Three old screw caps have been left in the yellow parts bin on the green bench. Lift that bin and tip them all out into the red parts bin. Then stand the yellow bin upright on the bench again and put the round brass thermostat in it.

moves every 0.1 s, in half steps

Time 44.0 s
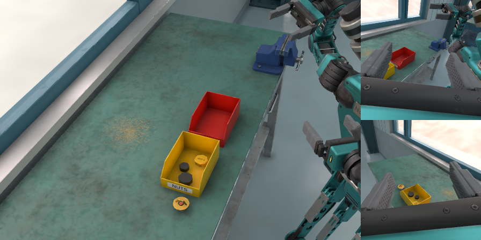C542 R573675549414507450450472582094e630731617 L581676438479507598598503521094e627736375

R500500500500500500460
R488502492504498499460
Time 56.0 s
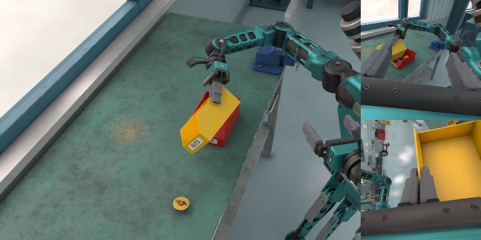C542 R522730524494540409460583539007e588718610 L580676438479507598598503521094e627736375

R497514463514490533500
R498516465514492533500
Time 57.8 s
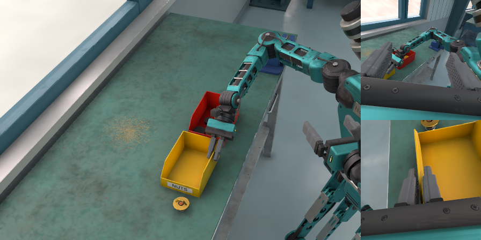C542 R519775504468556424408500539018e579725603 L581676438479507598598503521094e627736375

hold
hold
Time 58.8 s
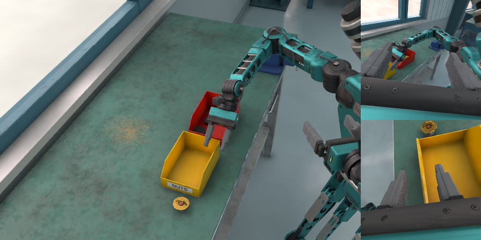C542 R521766508467558425408500540049e583722607 L581676438479507598598503521094e627736375

R465490447514524486500
R453500430516530486500e417504432
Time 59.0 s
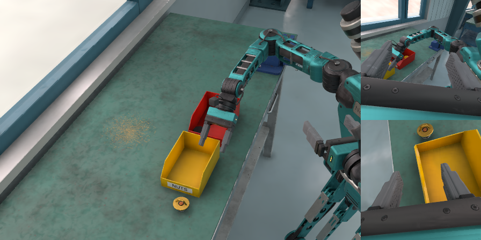C542 R517763502464564432413503549071e576723602 L581676438479507598598503521094e627736375

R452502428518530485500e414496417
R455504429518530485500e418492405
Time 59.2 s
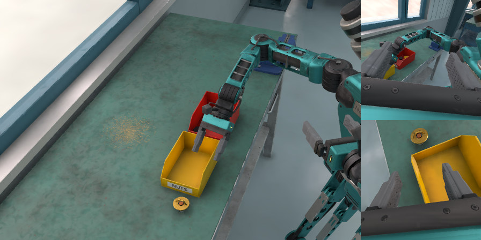C542 R512763494461571441419504558071e567722592 L581676438479507598598503521094e627736375

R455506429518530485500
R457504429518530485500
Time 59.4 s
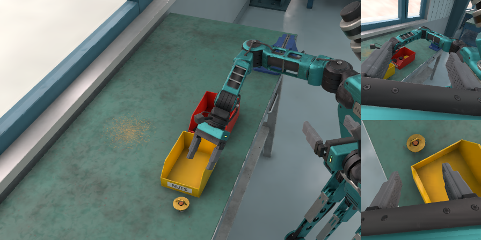C542 R506764486459577451426504568071e558721581 L580676438479507598598503521094e626736375

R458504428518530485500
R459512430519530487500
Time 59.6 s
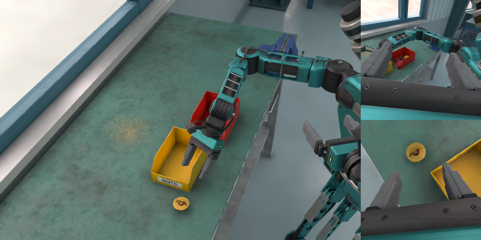C542 R502764478459582461435504576071e552720568 L581676438479507598598503521094e626736375

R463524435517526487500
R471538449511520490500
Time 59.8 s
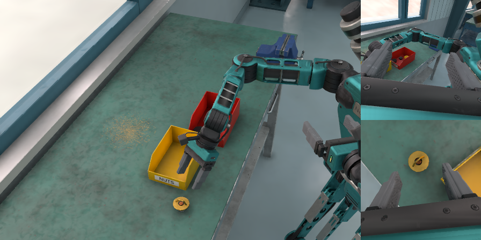C542 R497766471460587471443501582071e548720555 L581676438479507597598503521094e626736375

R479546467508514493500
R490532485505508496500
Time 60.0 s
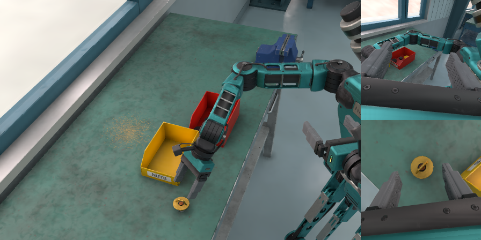C542 R495771467461589476448500586071e548721547 L581676438479507597598503521094e626736375

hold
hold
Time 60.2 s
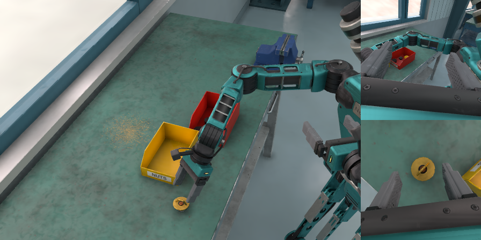C542 R495773466461589478450500586071e547721545 L581676438479507598598503521094e626736375

hold
R495524498
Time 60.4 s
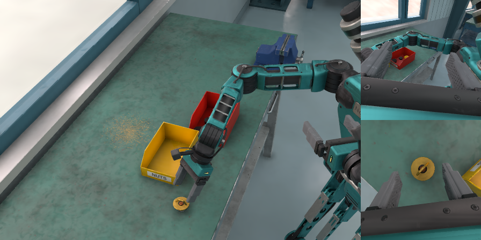C542 R495773467461589477449500586071e547721546 L581676438479507598598503521094e627736375

R488548496
R487556494
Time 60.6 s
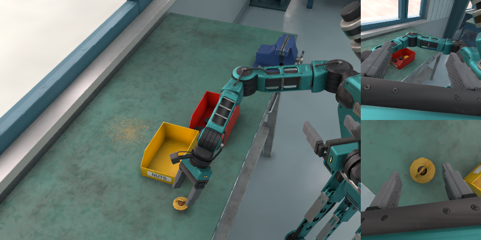C542 R493778466461589477449500586071e548724544 L581676438479507598598503521094e626736375

R488552496
R490540497
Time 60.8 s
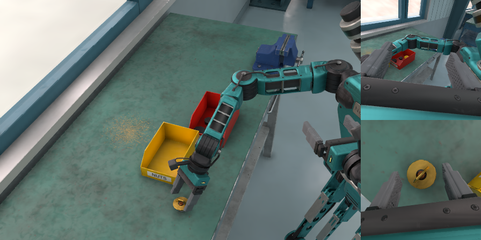C542 R492784466461589477449500586071e548727543 L581676438479507598598503521094e626736375

R494526496498500501460
R497514497500500500460
